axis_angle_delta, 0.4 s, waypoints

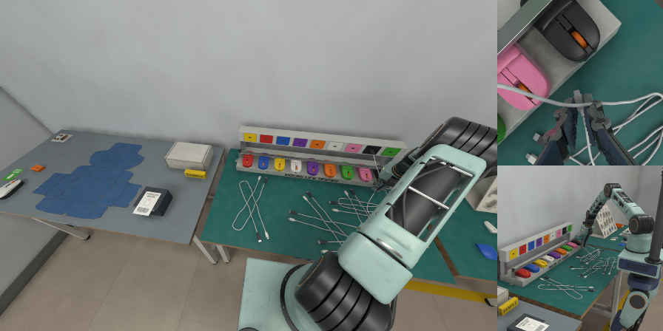R 545 -431 62, 21 -11 -97, -49 -87 -1, 11. Base. Camera -3 147 770, 64 9 -76, 14 -99 0

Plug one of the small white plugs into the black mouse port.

position: -1.3 -4.5 1.6; rotation: 0.00 -0.01 1.00 23.0; gripper: 0.0
base: 0.0 0.0 0.0
